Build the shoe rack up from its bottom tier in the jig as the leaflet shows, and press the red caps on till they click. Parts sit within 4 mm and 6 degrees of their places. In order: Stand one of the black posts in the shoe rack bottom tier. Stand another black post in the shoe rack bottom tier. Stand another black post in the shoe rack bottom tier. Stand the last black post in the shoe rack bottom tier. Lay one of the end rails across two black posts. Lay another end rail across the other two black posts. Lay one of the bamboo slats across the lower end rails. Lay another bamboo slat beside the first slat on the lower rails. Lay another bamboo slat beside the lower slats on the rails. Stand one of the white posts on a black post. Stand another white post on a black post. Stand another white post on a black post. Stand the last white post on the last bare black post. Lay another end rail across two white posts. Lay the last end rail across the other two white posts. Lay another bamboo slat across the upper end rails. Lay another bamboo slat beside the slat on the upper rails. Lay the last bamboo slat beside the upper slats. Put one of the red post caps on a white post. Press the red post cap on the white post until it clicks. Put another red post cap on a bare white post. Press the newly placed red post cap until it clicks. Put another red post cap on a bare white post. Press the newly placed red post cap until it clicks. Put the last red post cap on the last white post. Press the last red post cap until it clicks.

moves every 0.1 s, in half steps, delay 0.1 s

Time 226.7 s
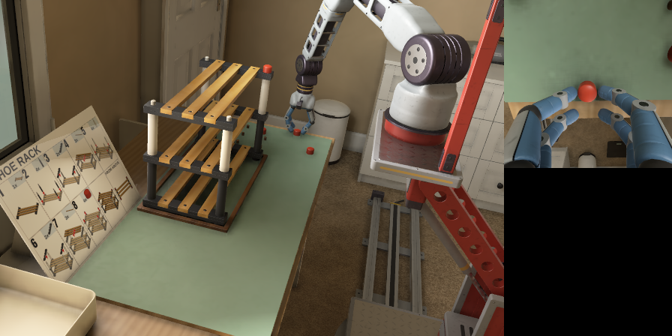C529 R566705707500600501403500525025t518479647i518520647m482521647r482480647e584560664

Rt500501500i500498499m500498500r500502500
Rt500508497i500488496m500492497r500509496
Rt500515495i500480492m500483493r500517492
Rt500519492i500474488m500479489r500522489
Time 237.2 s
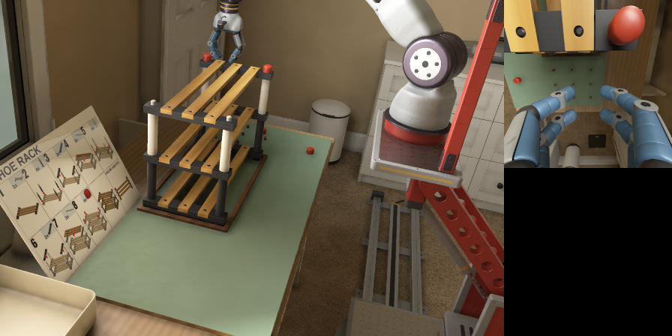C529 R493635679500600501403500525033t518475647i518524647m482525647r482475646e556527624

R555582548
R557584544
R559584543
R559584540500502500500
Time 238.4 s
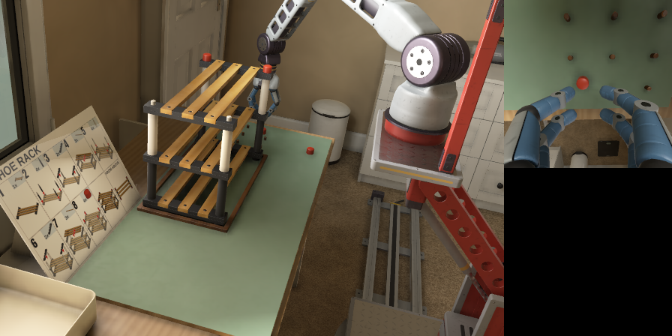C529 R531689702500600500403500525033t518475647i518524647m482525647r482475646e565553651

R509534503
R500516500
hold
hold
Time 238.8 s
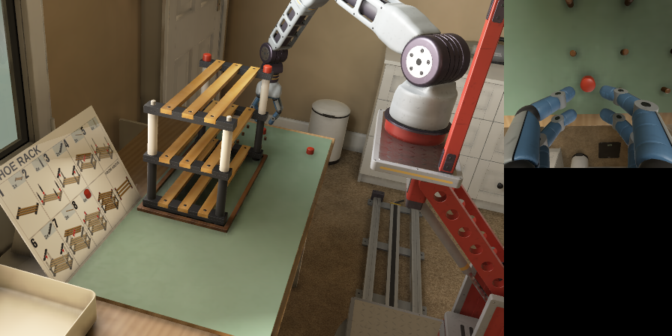C529 R533695703500600501403500525033t518475647i518524647m482525647r482475646e566559654

R500508500
R500520500
R500536500
R501542502501500502500t500502500i500498500m500498500r500501500
R500538500t500506500i500494500m500495500r500505500
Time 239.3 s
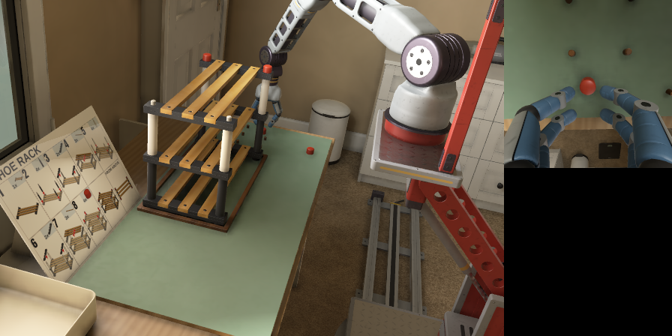C529 R533699703500600501403500525033t518475647i518524647m482525647r482475646e565563654

R500524500m500492500r500508500
R500514500t500506500i500494500m500495500r500510500
Rt500501500i500499500m500495500r500504500
R500500500t500502499i500498499m500498500
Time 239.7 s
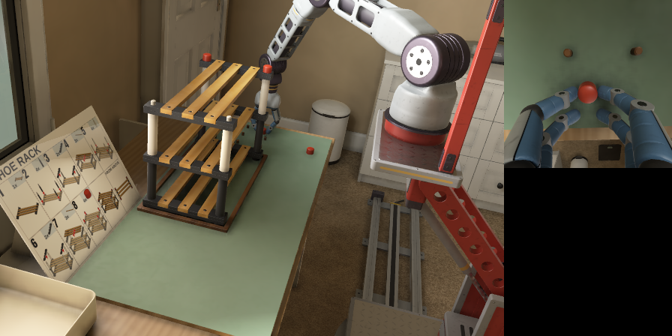C529 R533705703500600501403499525023t518481647i518520647m482519647r482482646e565568655

Rt500508497i500489496m500491497r500507497
Rt500514495i500479492m500483493r500517493
Rt500518493i500474489m500478490r500522490
Rm500485493r500515493
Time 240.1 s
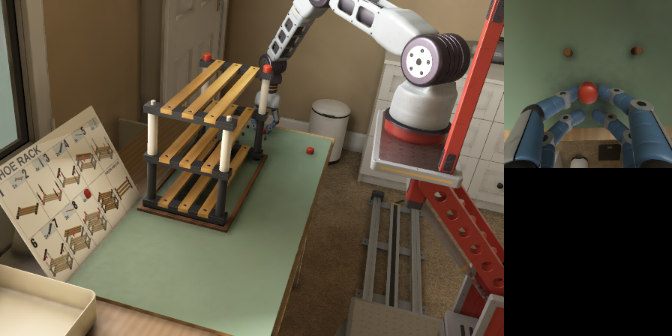C529 R533706703500600501403499525021t518482646i518518646m482509644r482491643e565568655

Rt500519492i500474488m500487494r500512494
R500498500m500488494
R500488500
R500474500
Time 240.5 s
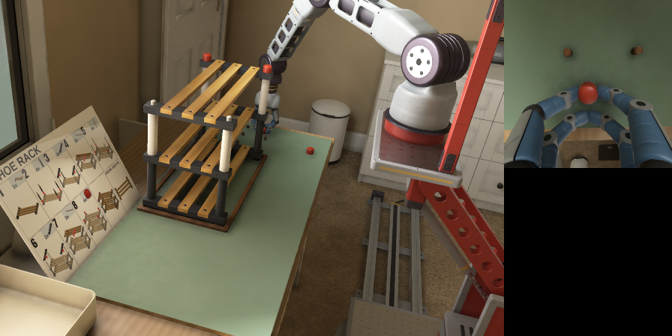C529 R533705703500600501403499525019t518483646i518518646m482505642r482494642e565567655

R500452500
R500434500
R498420501
R498418501
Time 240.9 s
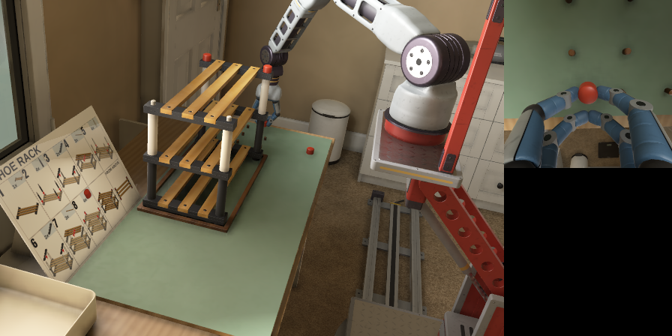C529 R533696703500600501403499525019t518483646i518518646m482506642r482494642e566559654

R499416498
R497414495
R495414492
R492416488
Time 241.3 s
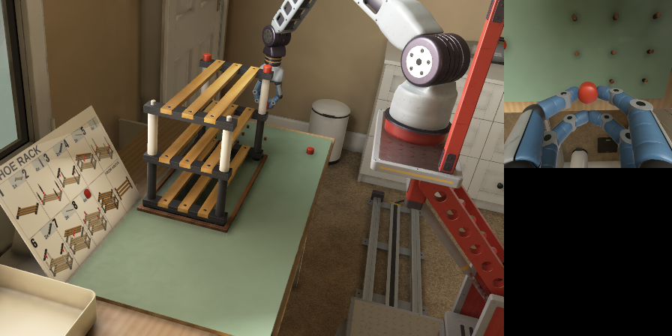C529 R533678702499600501403499525019t518483646i518518646m482506642r482494642e568545649

R489416483
R486416478
R482414471
R476414463
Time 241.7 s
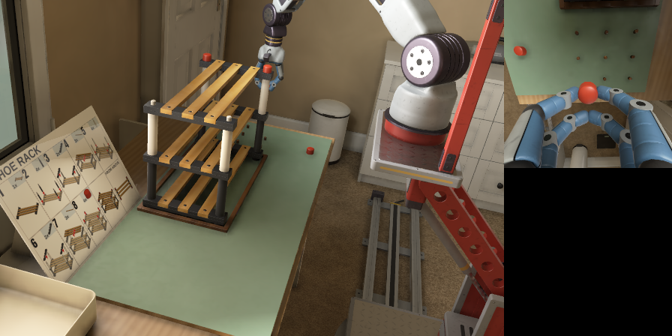C529 R531659699499600502403499526019t518483646i518518646m482506642r482494642e571532643

R471416455
R466420443
R460424435
R456430428
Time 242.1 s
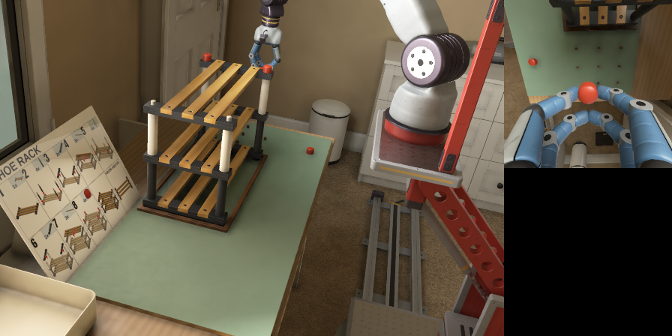C529 R525641689500600502403499526019t518483646i518518646m482506642r482494642e571519632

R453438423
R450446418
R449456414
R448464412
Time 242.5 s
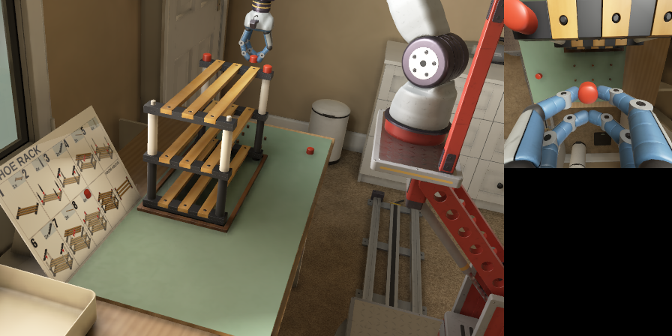C529 R515628673500600502403499526019t518483646i518518646m482506642r482494642e570510619

R446470409
R445474407
R444480405
R443484404
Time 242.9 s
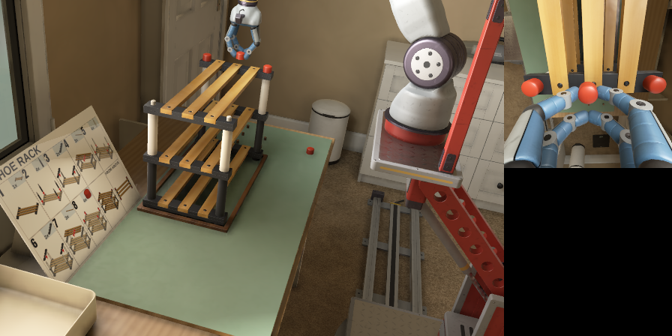C529 R503621653500600502403499526019t518483646i518518646m482506642r482494642e568506607

R443486404
R443490404
R445492404
R445494404
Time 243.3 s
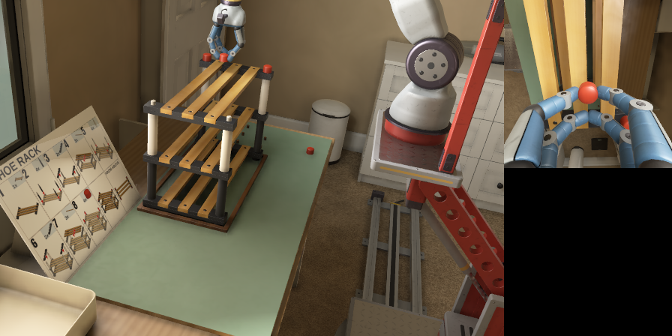C529 R491618632500600502403499526019t518483646i518518646m482506642r482494642e563505597

R444494405
R444494405
R445494404
R445496404
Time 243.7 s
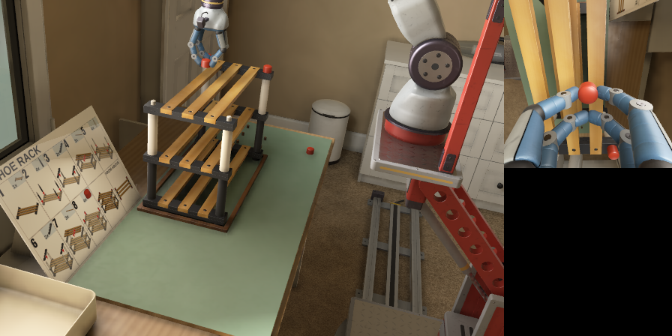C529 R479616611500600501403499526019t518483646i518518646m482506642r482494642e557506588

R445498404
R445496404
R445500404
R446502406
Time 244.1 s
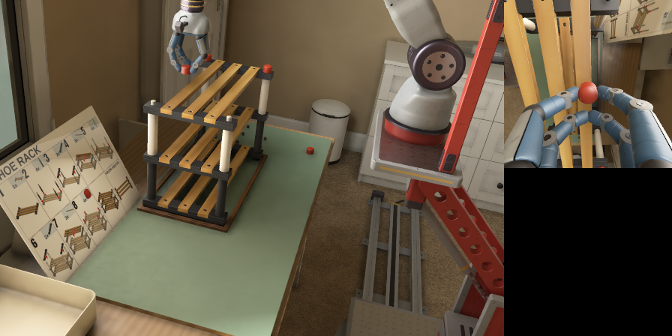C529 R467615591500600501403499526019t518483646i518518646m482506642r482494642e551510579

R446506406
R449510409
R457520426
R471526447
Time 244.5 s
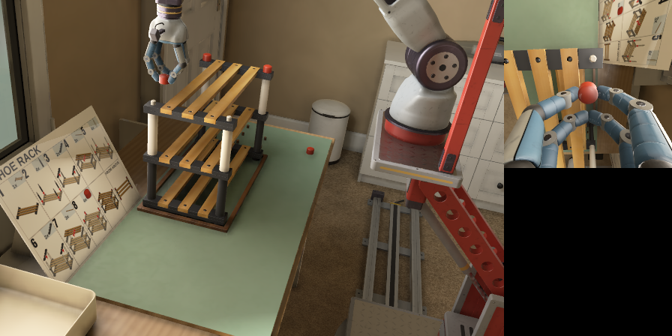C529 R456617570500600501403499526019t518483646i518518646m482506642r482494642e543518569

R484528472
R493526490
R498516501
R501506502
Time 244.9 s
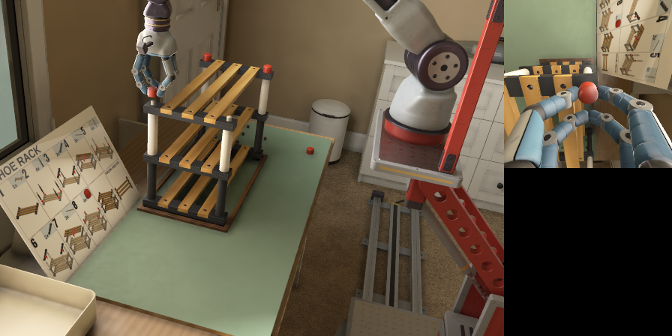C529 R452622563499600501403499526019t518483646i518518646m482506642r482494642e539523565

hold
hold
hold
R502504499503500498500
R502508499506500498500
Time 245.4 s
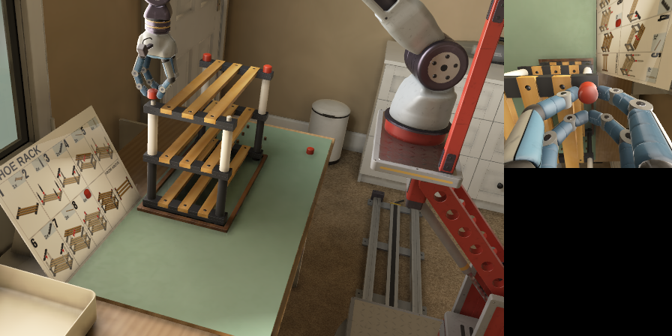C529 R452623563499600501403499526019t518483646i518518646m482506642r482494642e539523566

R500512500
R501512502502500499500
R500512500
R499510498
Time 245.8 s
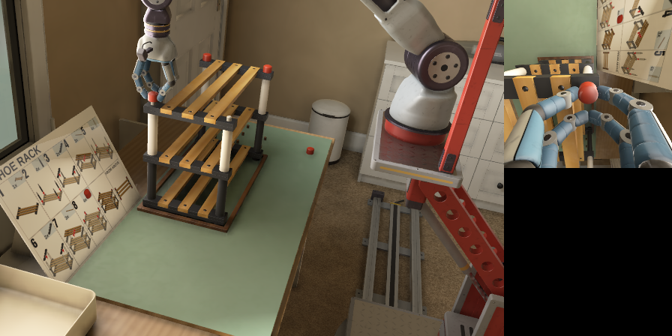C529 R452625563500600504403499526019t518483646i518518646m482506642r482494642e538524565

R500510500
R500512500
R500508500
hold
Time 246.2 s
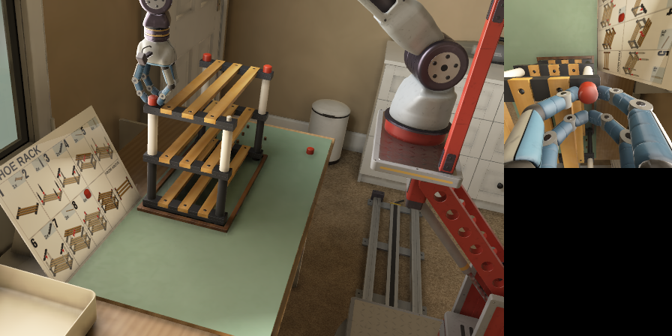C529 R452627563500600504403499526019t518483646i518518646m482506642r482494642e537525565

hold
Rt500512495i500483493m500492496r500508496
R502502499t500503499i500496499m500498499r500502499
Rt500499500i500501500m500501500r500499500
R500500500
R500498500t500499500m500501500r500499500
R500496500t500499500i500500499
R500488500496500500500t500497500i500503500m500503500r500497500
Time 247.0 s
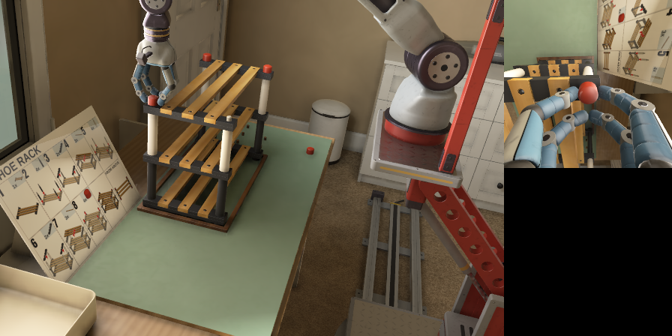C529 R452627563500600504403499526024t518481647i518520647m482507643r482493643e537525565

R500480500494500502500t500496500i500504500
R501474502t500498500i500503501m500504501r500496501
R500476500t500503500i500499500m500506504r500494504
R498482501t500505500i500495500m500503504r500497504
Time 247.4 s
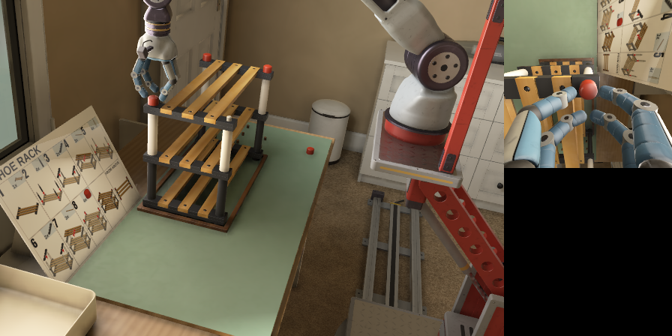C529 R452623563500600501403499526030t518477647i518523647m482510643r482490643e539523566

R500488500t500505500m500500503
R500492500t500505500i500495500m500496501r500503501
R500496500t500505500i500495500m500494500r500505500
Rt500505500i500495500m500494499r500505500
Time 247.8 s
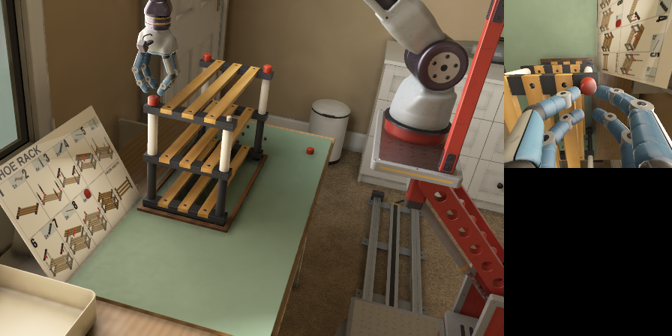C529 R452620563500600501403500526019t518483647i518518647m482513647r482487647e539522566

R500502500t500505500i500495500m500494500r500506500
R500504500t500505500i500495500m500495500r500505500
R500506500t500505500i500495500r500505500
R500506500t500505500i500495500
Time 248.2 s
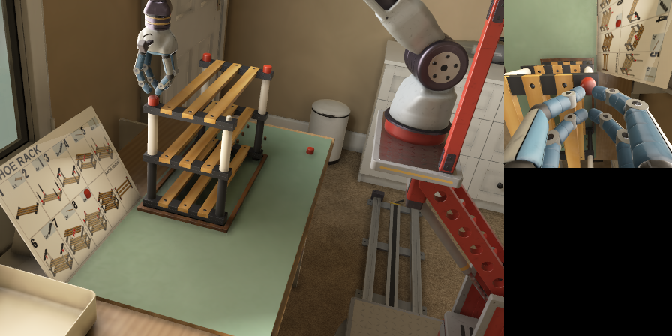C529 R452621563500600501403500526007t518490647i518513647m482506647r482492647e539523566

R500506500t500505500i500495500
R500506500i500495500r500503499
R500508500t500504498i500493497m500491496r500509496
R500510500t500505497i500492496m500490495r500510495
